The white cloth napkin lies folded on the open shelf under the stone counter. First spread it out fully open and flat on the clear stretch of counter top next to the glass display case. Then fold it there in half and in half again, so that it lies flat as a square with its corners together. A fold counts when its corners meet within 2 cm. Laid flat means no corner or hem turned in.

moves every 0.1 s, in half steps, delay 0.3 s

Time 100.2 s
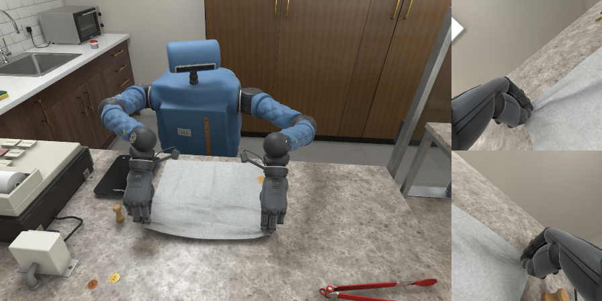C535 R443658389499600494492494401000t517547620i524555624m506548622r486543556e397618479 L527659384500600495507505600000t517452620i524445624m506452621r486457556e568633476

hold
hold
hold
R500482520 L500480520
R500466538497498501500 L500462538498502499500
R502448554496498500500 L502444554497504501500
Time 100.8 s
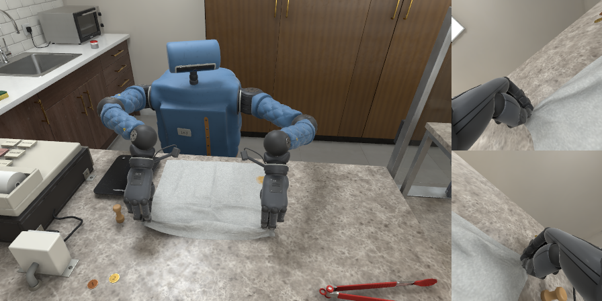C535 R443657390499600494492494401000t517547620i524555624m506548622r486543556e396618480 L527658385500600495507505600000t517452620i524445625m506452621r486457556e568633476

R502442563496498500500e466462515 L502438563
R504442563e468460521 L503436565500504500500
R503444565497498501500e472462522 L503440565498506499500
R505452571496498500500 L502450567498506499500
R504466577496498500500 L503466570500504500500
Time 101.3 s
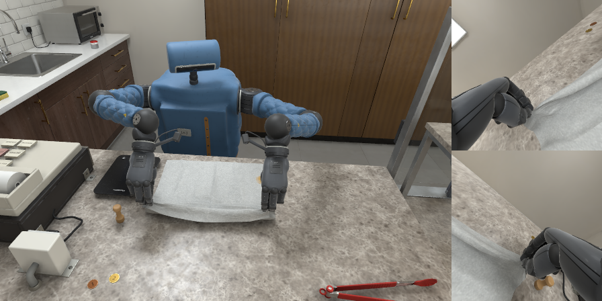C535 R444647400499600491493491401000t517547620i524555624m506548622r486543556e388610483 L527648395499600493509507599000t517452620i524445625m506452621r486457556e574630481

R503484583496498500500 L504482572500504500500e535498534
R504496586496498500500 L505494575500506500500e536500536
R506508582496498500500 L506508573500506500500
R505520575e477496511 L504522568499504502500
R502536567498498499500e483500508 L505536562499504502500
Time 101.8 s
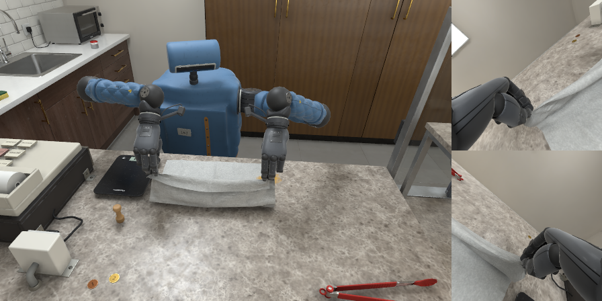C535 R445637419499599487495487401000t517547620i524555624m506548622r486543556e378601489 L529637413499600492513508599000t517452620i524445625m506452621r486457556e583627489

R503544561497498501500 L504542559
R504546559497500501500 L502546558500502500500
R504546559498500499500 L502546558500504500500
R503546556498498499500 L504544557
R502542552 L502540552500502500500
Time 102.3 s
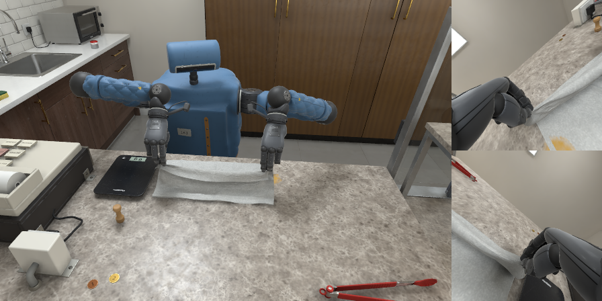C535 R446644438499598482496482402000t517547620i524555624m506548622r486543556e371600493 L530645431498600490517510598000t517452620i524445625m506452621r486457556e594631502

R501530540499500502500 L502528538
R499518526e505498498 L502518525500502500500
R499506513500500500500e500498500
hold
L497498501
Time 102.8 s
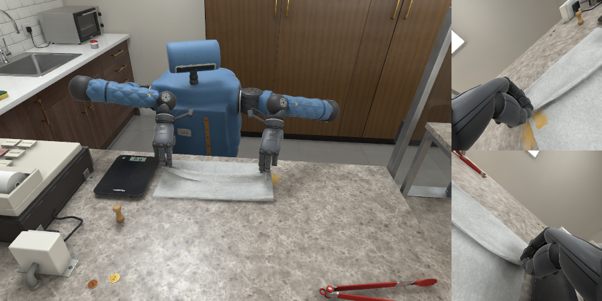C535 R448656452499598480497480402000t517547620i524555624m506548622r486543556e371603492 L531656444498599490519511598000t517452620i524445625m506452621r486457556e600635514

hold
hold
hold
hold
R498498499
hold
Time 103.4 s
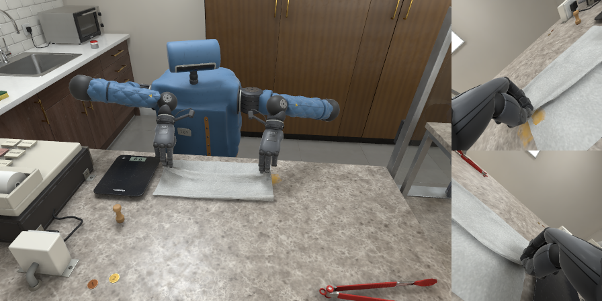C535 R448657453499598481497480402000t517547620i524555624m506548622r486543556e371602492 L531658446498599490520510597000t517452620i524445625m506452621r486457556e601635515

R499498502
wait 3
R498502510 L500500509
R498506519 L501506516
R499510526 L501510522
R500512529 L499512526
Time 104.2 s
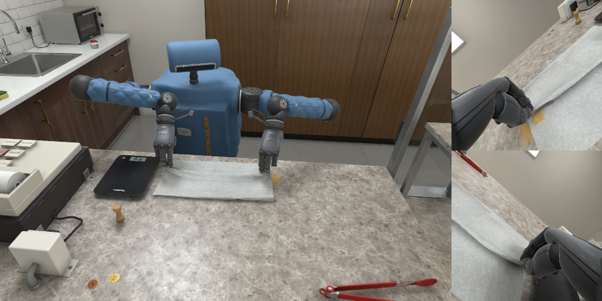C535 R448657453499598481497480402000t517547620i524555624m506548622r486543556e371602492 L531658446498599490520510597000t517452620i524445625m506452621r486457556e601635515

R500514529 L501512527
R500512529 L502510523
R499510526 L502508521
R500508520 L501506518
R498504514 L499504513
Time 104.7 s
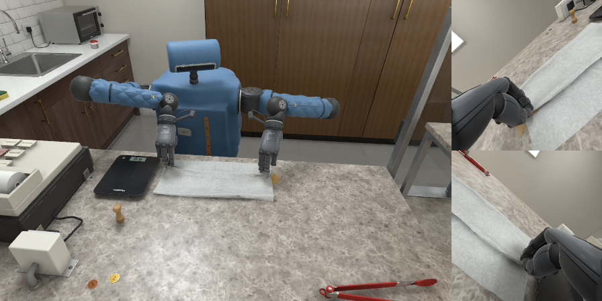C535 R448660458499598480497480402000t517547620i524555624m506548622r486543556e372603491 L532661450498599490520510597000t517452620i524445625m506452621r486457556e603635520

R498502510 L498502508
hold
hold
hold
R500490504 L498490504501500498500
